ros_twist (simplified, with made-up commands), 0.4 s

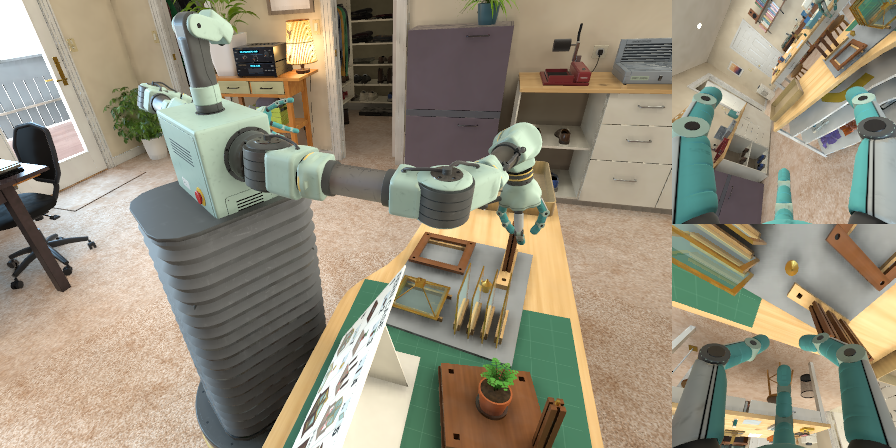R 524 -551 205, 19 -14 -97, 90 43 11, 40, tips 0 -28 147, 24 14 146, -24 14 147. L 420 326 335, 57 -81 -13, -79 -50 -36, 142, tips 0 82 147, 71 -41 147, -71 -41 147. Base. Camera -286 -900 740, 50 69 -52, 78 -62 -7

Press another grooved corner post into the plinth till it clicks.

right_twist: {linear: {x: 0.101, y: 0.080, z: -0.029}, angular: {x: 0.25, y: 0.33, z: -0.06}}
right_gripper: {position: 0.040}
right_thumb: {thumb_x: 0.000, thumb_y: 0.000, thumb_z: 0.000}
right_index: {index_x: 0.000, index_y: 0.000, index_z: 0.000}
right_middle: {middle_x: 0.000, middle_y: 0.000, middle_z: 0.000}
left_twist: {linear: {x: 0.001, y: 0.001, z: 0.000}, angular: {x: 0.00, y: 0.00, z: 0.00}}
left_gripper: {position: 0.142}
left_thumb: {thumb_x: 0.000, thumb_y: 0.000, thumb_z: 0.000}
left_index: {index_x: 0.000, index_y: 0.000, index_z: 0.000}
left_middle: {middle_x: 0.000, middle_y: 0.000, middle_z: 0.000}
cmd_vel: {linear: {x: 0.000, y: 0.000}, angular: {z: 0.000}}
